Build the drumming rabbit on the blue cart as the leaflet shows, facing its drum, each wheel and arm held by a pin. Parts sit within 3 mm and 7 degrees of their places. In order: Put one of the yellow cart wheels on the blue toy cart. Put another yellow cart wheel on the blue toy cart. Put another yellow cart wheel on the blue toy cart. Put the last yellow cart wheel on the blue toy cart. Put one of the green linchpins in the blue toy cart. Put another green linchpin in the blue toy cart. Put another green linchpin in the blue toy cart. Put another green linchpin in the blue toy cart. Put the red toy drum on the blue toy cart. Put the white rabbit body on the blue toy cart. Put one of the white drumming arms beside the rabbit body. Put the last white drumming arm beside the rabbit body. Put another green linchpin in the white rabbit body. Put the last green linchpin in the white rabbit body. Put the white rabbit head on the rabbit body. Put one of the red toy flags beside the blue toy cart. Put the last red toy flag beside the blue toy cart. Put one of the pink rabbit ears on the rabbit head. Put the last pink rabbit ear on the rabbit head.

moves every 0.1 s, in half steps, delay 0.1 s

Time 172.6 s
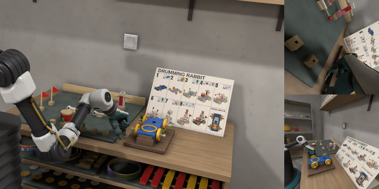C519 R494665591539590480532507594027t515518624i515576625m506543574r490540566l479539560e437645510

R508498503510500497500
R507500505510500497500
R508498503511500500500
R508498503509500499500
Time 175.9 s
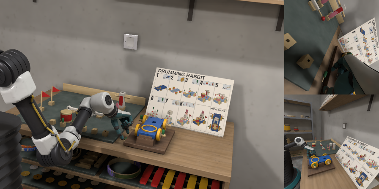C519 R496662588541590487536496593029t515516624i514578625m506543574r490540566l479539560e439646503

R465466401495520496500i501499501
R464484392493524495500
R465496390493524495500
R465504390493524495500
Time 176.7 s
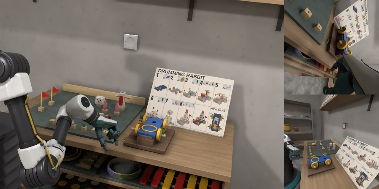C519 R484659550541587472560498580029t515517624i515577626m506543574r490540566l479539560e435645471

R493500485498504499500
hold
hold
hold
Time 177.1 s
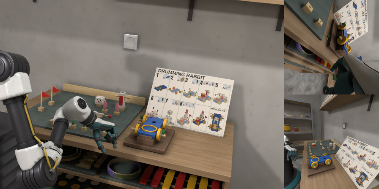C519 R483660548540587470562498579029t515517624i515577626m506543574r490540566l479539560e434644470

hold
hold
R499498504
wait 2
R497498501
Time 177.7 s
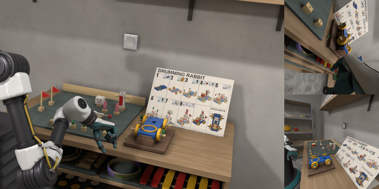C519 R483660548540587470562499579029t515517624i515577626m506543574r490540566l479539560e434644470

hold
hold
B500498503
B500493511
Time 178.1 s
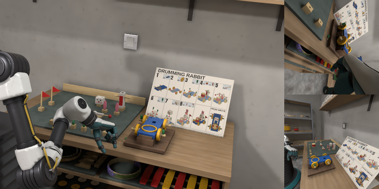C519 R483660548540587470562499579029t515517624i515577626m506543574r490540566l479539560e434644470

B499486523
B499477536
B499470547
B499463557
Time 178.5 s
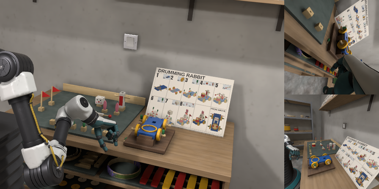C519 R485659555543586473555498583029t515517624i515577626m506543574r490540566l479539560e446644474

B499458566
B499454572
B500453575
B500451577
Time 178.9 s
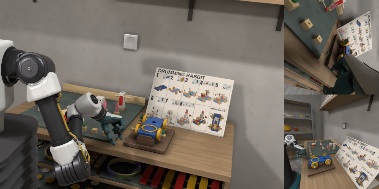C519 R491660573547587482538499592029t515517624i515577626m506543574r490540566l479539560e467644487

B500451578
B500451578
B500455572
B500458566
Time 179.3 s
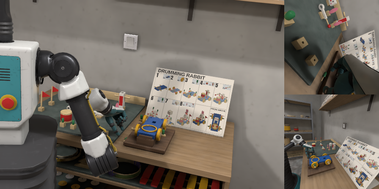C519 R491660595550587493516499599029t515517624i515577626m506543574r490540566l479539560e487645506

B499464558
B499470548
B499476537
B499484525
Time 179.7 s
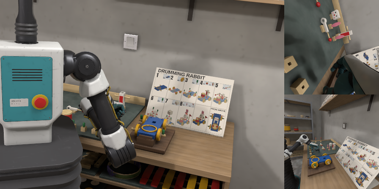C519 R488660611550587501500499600029t515517624i515577626m506543574r490540566l479539560e497645521

B499493513
hold
hold
hold
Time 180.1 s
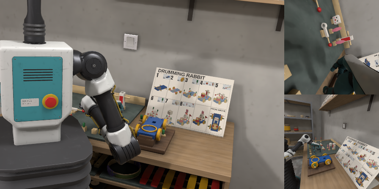C519 R487660614550586503497499600029t515517624i515577626m506543574r490540566l479539560e498645523

hold
R510504483500504500500t500502500i500497500
R519510460499510497500t500505500i500494500
R527516435498514495500t500503500i501496500
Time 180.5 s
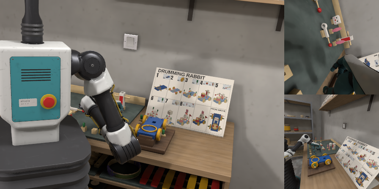C519 R488660612550586502499499600027t515517624i515576626m506543574r490540566l479539560e501643520

R530518428498516495500t500513498i501487498m500500498r500500498l500500498
R530516434499516497500t500503500i501495499m500501500r499500500l500500499
R521510452499512497500t499500500i499501500m500500501r500500501l500500501
R511506474i499506501l500500501
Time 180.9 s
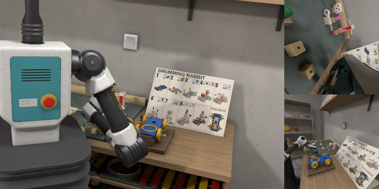C519 R494664599552585496509499600014t515525624i516567625m507544573r490540565l478539559e507638509

Rt500497500
hold
R496498501500502500500
hold
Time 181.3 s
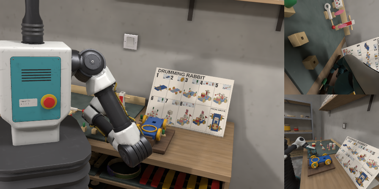C519 R495665597552585495510500599021t515522624i515572626m507543574r490540566l478539560e507638508

hold
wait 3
R497498503
hold
hold
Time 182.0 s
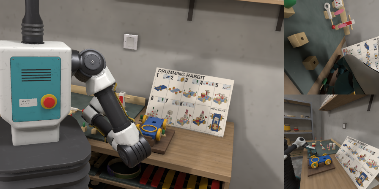C519 R495665597552585494511500599021t515522624i515572626m507543574r490540566l478539560e507638509

hold
R496508501
R496518501499500497500
R497524501
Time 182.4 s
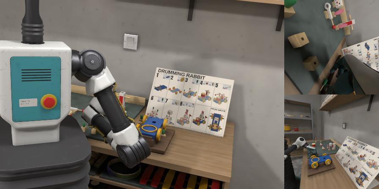C519 R495667597553585494511500599021t515522624i515572626m507543574r490540566l478539560e505639508

R499520502
R503510503
R504504506
R506498508
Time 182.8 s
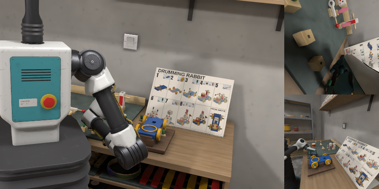C519 R496669598553584494511500599021t515522624i515572626m507543574r490540566l478539560e505639507

R507498511
R505498515
R504498518
R505498521t498501501
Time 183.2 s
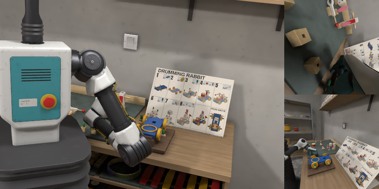C519 R497669600553585494511500599021t517521624i515572626m507543574r490540566l478539560e508638511

R505498523
R505498527t497501501
R508498532t498501500
R509496535t499500499
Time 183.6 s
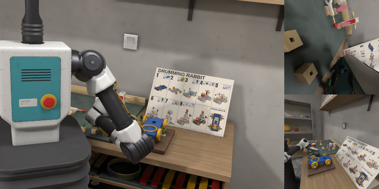C519 R499670605553585493511501599021t515521625i515572626m507543574r490540566l478539560e510637516

R507496534
R507498534
R506498530
R503498520
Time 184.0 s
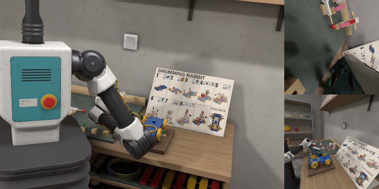C519 R501670612553584493511501599021t515522624i515572626m507543574r490540566l478539560e512637522

hold
hold
Rt501500500
hold
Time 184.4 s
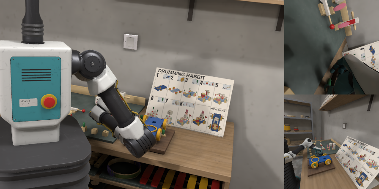C519 R501670613553584494511500599021t515522624i515572626m507543574r490540566l478539560e512637523

hold
hold
hold
hold
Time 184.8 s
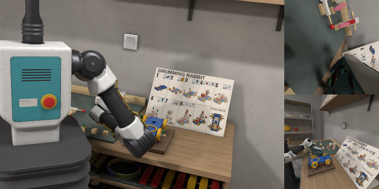C519 R501670613553584494511500599021t515521624i515572626m507543574r490540566l478539560e512637523

hold
hold
R502496513
R507496528
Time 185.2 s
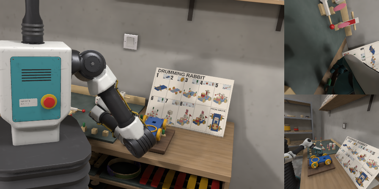C519 R501670614553584494511500599021t515521624i515572626m507543574r490540566l478539560e512637523

R510496538
R510498538
R508496537t499500500
R508496537
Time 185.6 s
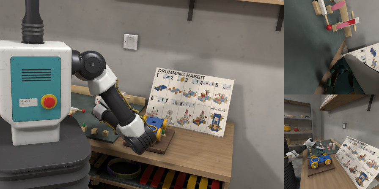C519 R503669621553584494511501599021t516521624i515572626m507543574r490540566l478539560e512636529

R508496537
R508496537
R509496535
R509496535
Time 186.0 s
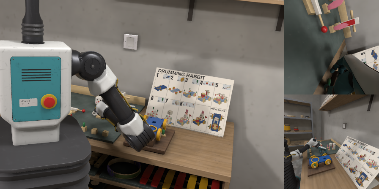C519 R505669628553584493511501599021t515521624i515572626m507543574r490540566l478539560e511636535

R509496535
R509496535
R509496535
R509496535502498501500
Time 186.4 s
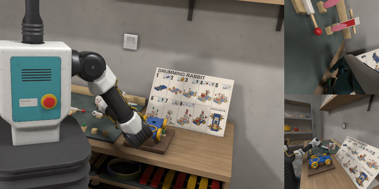C519 R507669635553584493511501599021t515521624i515572626m507543574r490540566l478539560e509636540

R509496529
R507498522
R505496515
R506498513
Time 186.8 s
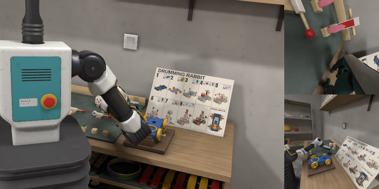C519 R509669640553585494511500599021t516521624i515572626m507543574r490540566l478539560e508636544

R505496510
R505498510
R502496507
R499494504
